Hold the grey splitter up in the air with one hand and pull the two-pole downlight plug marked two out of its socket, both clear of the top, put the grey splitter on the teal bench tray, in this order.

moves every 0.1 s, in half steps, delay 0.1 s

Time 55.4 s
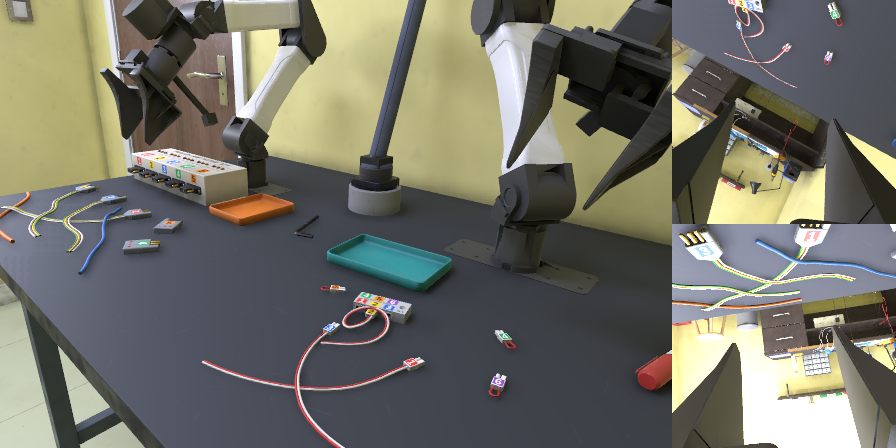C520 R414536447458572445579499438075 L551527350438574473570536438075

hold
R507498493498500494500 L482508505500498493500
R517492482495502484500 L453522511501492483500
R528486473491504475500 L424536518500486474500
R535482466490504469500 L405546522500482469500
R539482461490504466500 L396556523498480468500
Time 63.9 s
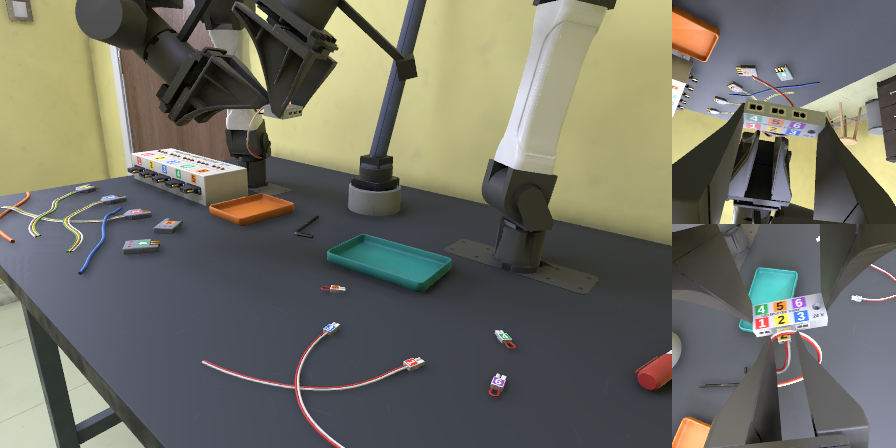C520 R482513391576561478472501404019 L489516387448584516470500405059

R499514498
R502514499
R503510498
hold
hold
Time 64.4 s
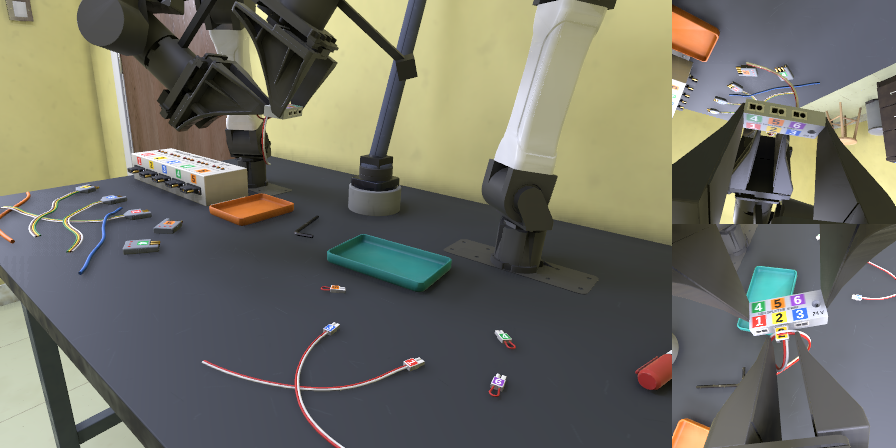C520 R483514391576561478472500404019 L489516387448584516470500405059

hold
hold
hold
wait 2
R500502500501500502494
R498500501
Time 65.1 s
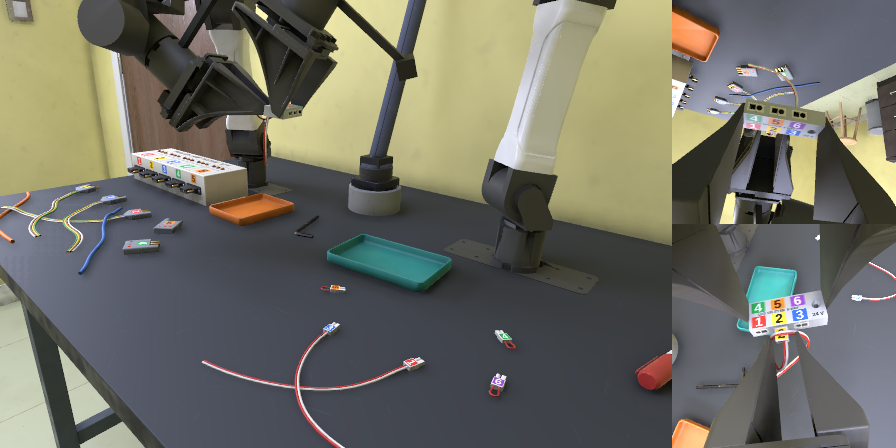C520 R483515391576561478472500404019 L489516387448584516470500405059

R499498503500500500492
R501500502
R504500500500500500494
R504500500500500500494
hold
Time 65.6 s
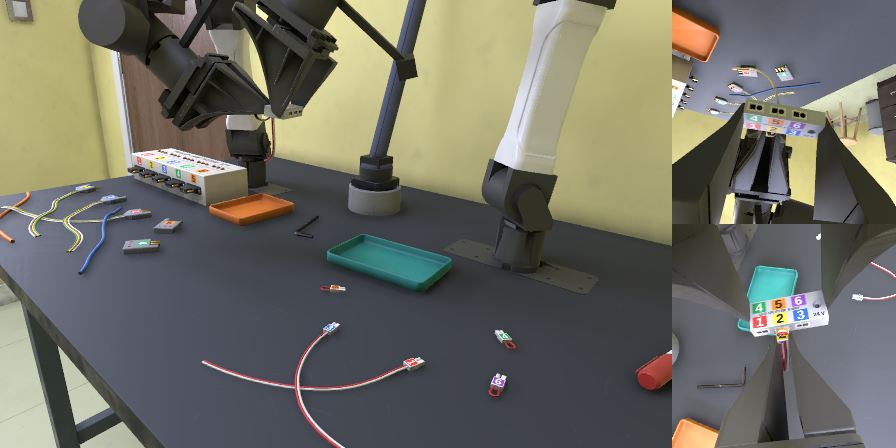C520 R483514391576561478472500404009 L489516387449584516470500405059

L496498500
hold
hold
hold
hold
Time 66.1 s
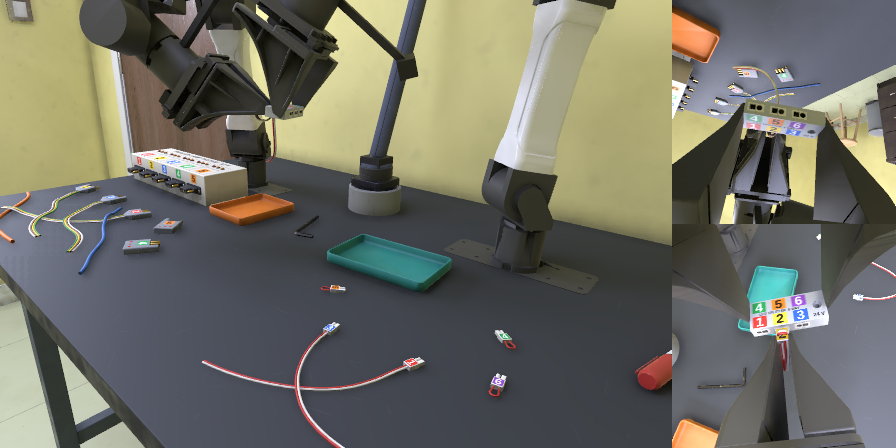C520 R483514391576561478472501404009 L489516387449584517470501405059

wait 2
R502500499500500500510
R502500499500500500503
R494498502
R482498505
R481492507500500500504
R489484505
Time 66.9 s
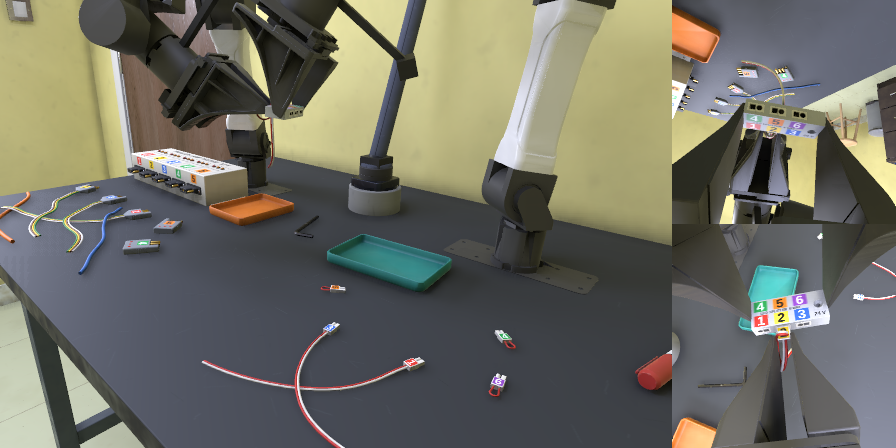C520 R482514391576561478472500404012 L489516387449584517470501405059

R498482501
hold
R500494500
hold
hold
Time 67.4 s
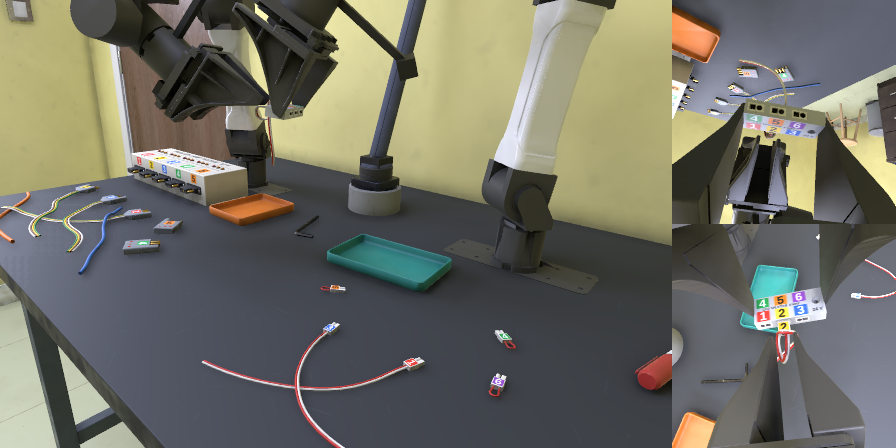C520 R480512392576561478471501404016 L489516387449584517470501405059

hold
hold
R510510496500500500510
R517520494500500500496
R515518493
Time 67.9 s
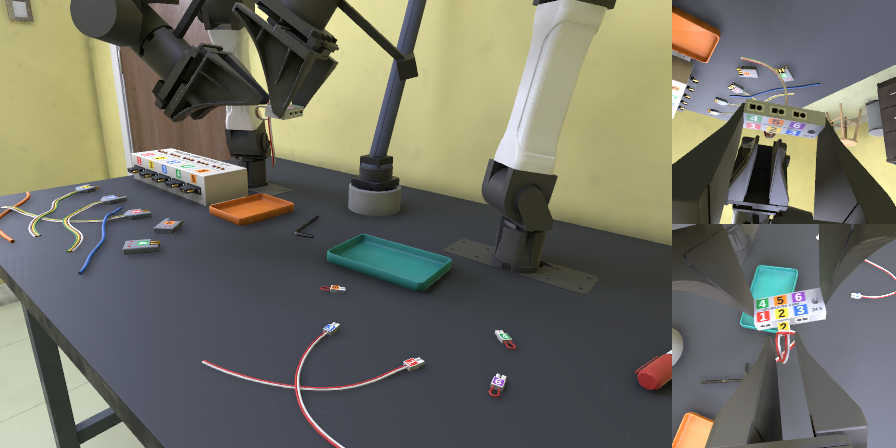C520 R481512392576561478472500404026 L489516387449584517470501405059

R508510497
hold
R498502501
R488500503
R480500506500500500514
